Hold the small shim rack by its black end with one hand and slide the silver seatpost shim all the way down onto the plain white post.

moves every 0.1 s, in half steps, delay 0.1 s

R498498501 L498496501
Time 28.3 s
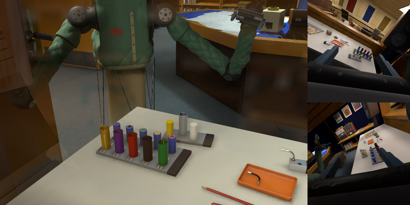C525 R396570531593507464463525410110e323663628 L596565584459507409411475538110e617662708

R506500500500500502500 L495502495504498501500
R521506497501500504460 L490508481510496502488
R541512494500500506460 L482516464519494507500
R556518490501500511460 L476522450526492511500
R566520486501498513460 L473528444530490510500
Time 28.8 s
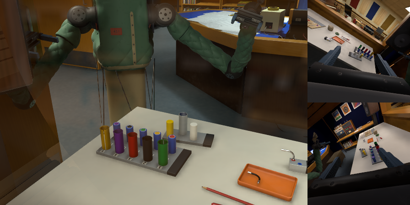C525 R404573529592512464462523411087e324662625 L593569576462517409411467531098e621656706

R568520486501498513467e524490469 L472530441532488510500
R571522487503500513500e529490466 L470530441532486512500
R571522487502500515500e529488466 L468530440534488513500e516454438
R571522487500498515500 L468530440534488511500e509458426
R571522487501498513500 L468528438534488511500e504462420
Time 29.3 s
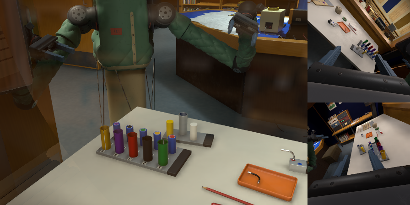C525 R424579525591525465460520410054e330658617 L585578560469541414413451509098e627643693

R571524487503500513500 L468530440534488513500
R569522487502500515500 L467528442532488512500
R571520487502500515500 L466528442532488510500
R571522487500500515500 L466528440534488511500
R568522486501500513500 L467528442534488513500
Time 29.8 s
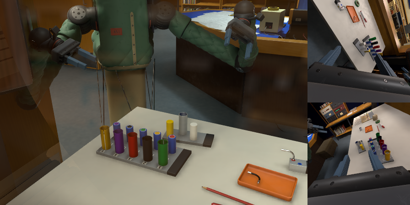C525 R444586521587537467459516410054e338654608 L577587543472562427420443482098e624636672

R569520487501498513500e550488465 L467528442532488512500
R569520487503498513500e555486465 L467528444532488510500
R569520487502500515500e552484466 L467526444532488510500
R571520487500500515500 L466526442534488513500
R571520487500500515500 L465528443534488513500
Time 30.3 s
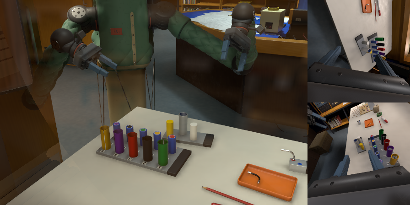C525 R463593516582548468458512410054e351649599 L569596527471579446430444456098e614631650

R569522487503500513500 L466530446532488512500
R568520486503500513500 L468530446532488510500e439490422
R569520489501498513500 L468534446532488510500e450476429
R569522487500498515500 L466538448532488510500e464462439
R569524487500500515500 L471538451532488512500e472456447
